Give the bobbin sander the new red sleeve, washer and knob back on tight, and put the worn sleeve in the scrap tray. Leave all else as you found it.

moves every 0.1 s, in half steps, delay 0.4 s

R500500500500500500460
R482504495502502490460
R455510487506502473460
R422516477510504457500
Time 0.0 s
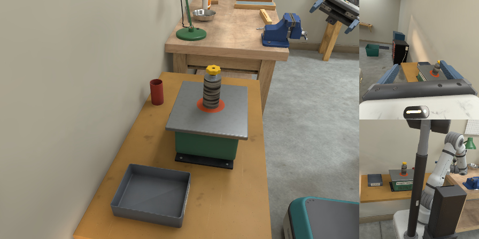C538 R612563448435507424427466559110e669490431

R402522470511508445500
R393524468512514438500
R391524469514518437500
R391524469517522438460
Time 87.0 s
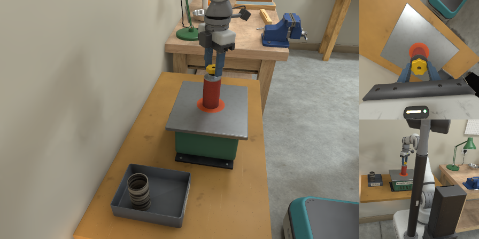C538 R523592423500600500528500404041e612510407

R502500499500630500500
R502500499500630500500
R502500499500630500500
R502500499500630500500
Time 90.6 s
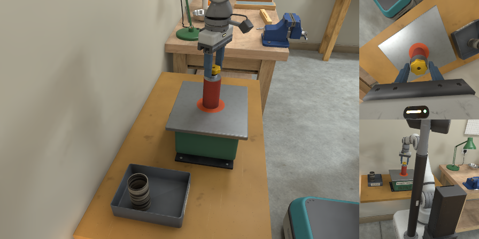C538 R523592423500600500458500409050e612510407

R500500500500370500500
R500500500500370500500
R500500500500370500500
R500500500500370500500
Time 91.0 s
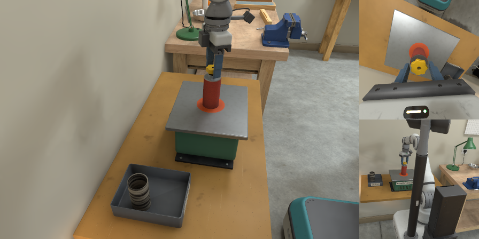C538 R523592423500600500535500406050e612510407

R500498500498378501482
R500500500498420501500
hold
R500500500501494502500
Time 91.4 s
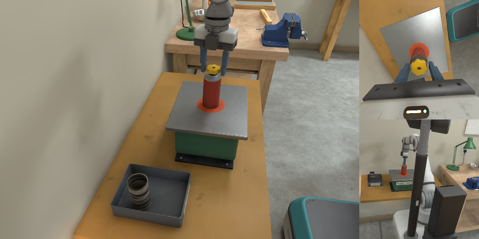C538 R523592423501600500595500469050e612510407

R500500500501508502500
R500500500501550502500
R500500500500596500500
R500500500500624500500
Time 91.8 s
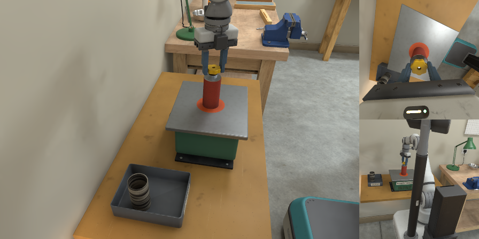C538 R523592423501600499596500526042e612510407

R501500502500630500500
R501500502502630499500
R501500502502630499500
R501500502500630500500
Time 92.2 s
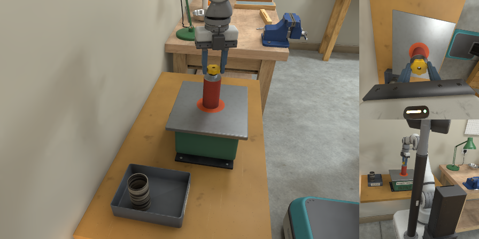C538 R523592423500600500599500484041e612510407

R502500499500630500500
R502500499499630498500
R502500499499630498500
R502500499499630498500
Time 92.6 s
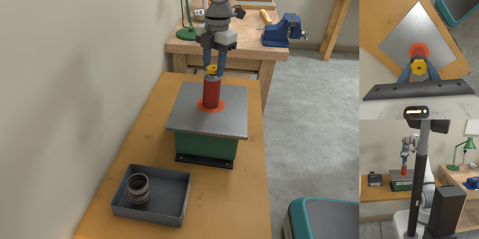C538 R523592423500600500549500413041e612510407

R502500499499630498500
R502500499499630498500
R502500499499630498500
R502500499499630498500
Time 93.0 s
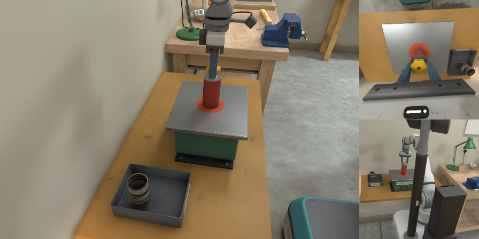C538 R523592423500600500462500407041e612510407

R502500499499630498500
R502500499497630499500
R502500499497632499500
R499500498499632498500
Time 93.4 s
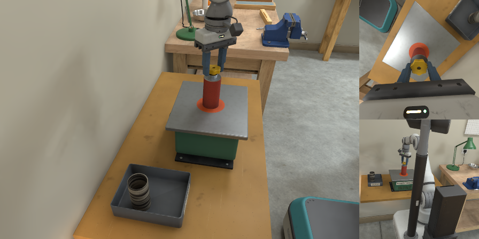C538 R523593424500600500404500472041e612510407

R500500500499630498500
R500500500499630498500
R500500500500622500500
R500500500500580500500
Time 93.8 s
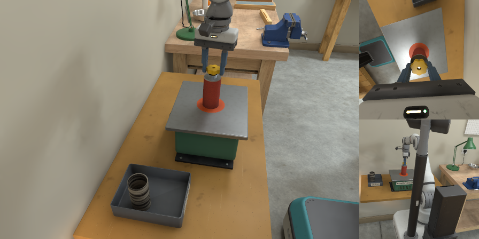C538 R523593423500600500412500548041e612510407

R500500500498534501500
hold
hold
R500500500498500501510
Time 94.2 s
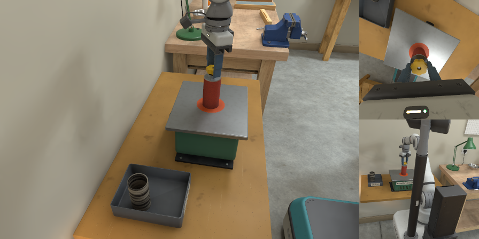C538 R523593423500600500482500598041e612510407

R500500500498500501509
hold
hold
R500498500500492500500
R500498500500452500500
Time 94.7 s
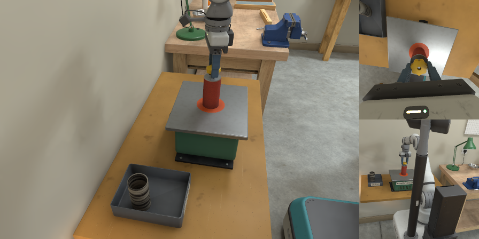C538 R523593423500600500497500600041e612510407

R500500500500410500500
R500500500500386500500
R500500500500380500500
R501498497500378500500
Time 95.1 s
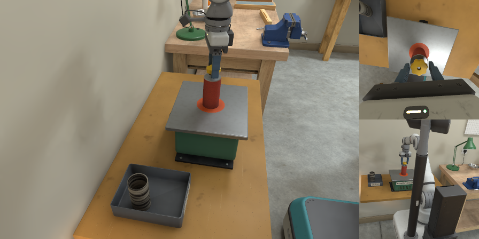C538 R523593423500600500495500600050e612510407

R502500499500378500500
R500500500500378500500
R500500500500378500500
R500500500500378500500
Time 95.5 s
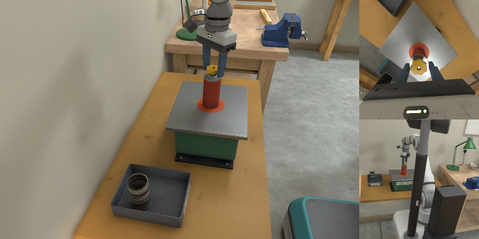C538 R523593423500600500425500566050e612510407

R500498500500380500500
R500498500500380500500
R500500500500378500500
R502500499500378500500
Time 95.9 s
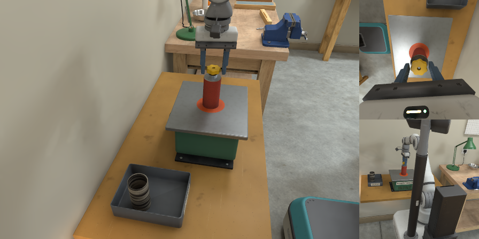C538 R523593423500600500401500487050e612510407

R502500499500380500500
R500498500500380500500
R500500500500378500500
R500500500500378500500
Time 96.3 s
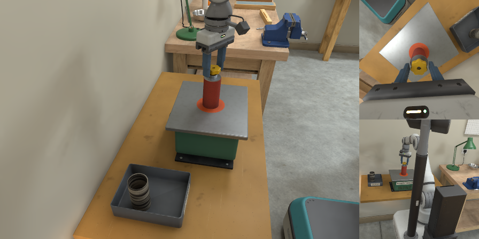C538 R523593423500600500435500424050e612510407

R500500500500378500500
R500498500500378500500
R500500500500380500500
R501500502500380500500
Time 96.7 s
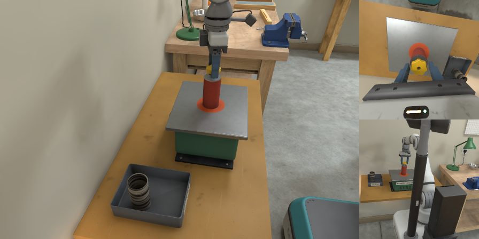C538 R523593423500600500523500403050e612510407

R500500500500378500500
R500498500500378500500
R502500499500378500500
R502500499498380501500
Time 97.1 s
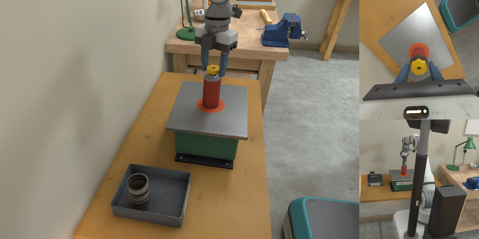C538 R523593423500600500588500452050e612510407

R500500500498386501480
R500498500501426502500
R500500500501468502500
hold
